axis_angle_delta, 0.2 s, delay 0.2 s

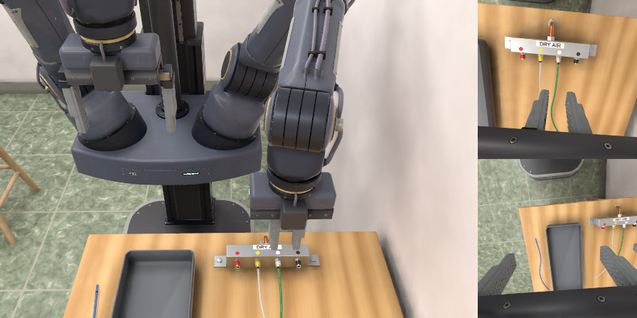R 445 16 295, 0 0 -100, 0 100 0, 110. L 522 238 130, 0 0 -100, 0 100 0, 22. Camera 926 162 646, -75 1 -66, 2 100 0

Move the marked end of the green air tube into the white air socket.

done
